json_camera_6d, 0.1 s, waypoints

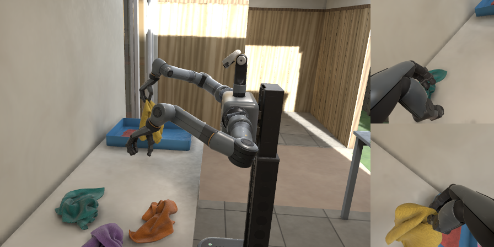R -220 -133 1924, 17 95 27, -98 13 15, 0, tips 17 45 121, 24 58 125, 6 57 125, -13 51 121. L -187 122 1397, -3 95 30, 94 13 -32, 50, tips 17 -14 124, 27 -80 125, 6 -80 125, -16 -80 121. Base. Camera 1605, 3 -95 -30
{"right": {"position": [-0.220, -0.133, 1.924], "rotation": [-0.104, 0.291, -0.951, -0.981, 0.130, 0.147], "gripper": 0.000, "thumb": [0.017, 0.045, 0.121], "index": [0.024, 0.058, 0.125], "middle": [0.006, 0.057, 0.125], "ring": [-0.013, 0.051, 0.121]}, "left": {"position": [-0.187, 0.122, 1.397], "rotation": [0.346, -0.271, 0.898, 0.938, 0.130, -0.322], "gripper": 0.050, "thumb": [0.017, -0.014, 0.124], "index": [0.027, -0.080, 0.125], "middle": [0.006, -0.080, 0.125], "ring": [-0.016, -0.080, 0.121]}, "base": [0.000, 0.000, 0.000]}

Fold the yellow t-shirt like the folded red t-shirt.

{"right": {"position": [-0.233, -0.132, 1.912], "rotation": [-0.103, 0.292, -0.951, -0.981, 0.130, 0.146], "gripper": 0.000, "thumb": [0.021, 0.070, 0.108], "index": [0.023, 0.038, 0.116], "middle": [0.006, 0.047, 0.120], "ring": [-0.013, 0.051, 0.121]}, "left": {"position": [-0.187, 0.123, 1.397], "rotation": [0.346, -0.272, 0.898, 0.938, 0.129, -0.322], "gripper": 0.050, "thumb": [0.017, -0.014, 0.124], "index": [0.026, -0.080, 0.125], "middle": [0.006, -0.080, 0.125], "ring": [-0.015, -0.081, 0.121]}, "base": [0.000, 0.000, 0.000]}
